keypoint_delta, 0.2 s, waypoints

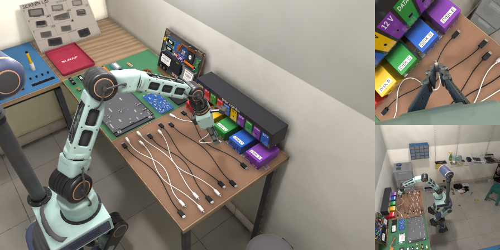R 108 1000 960, 34 94 3, 8 0 -100, 10. Base. Camera 1082, -1 69 72, 100 1 0

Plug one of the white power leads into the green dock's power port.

R490501510495500503500500524
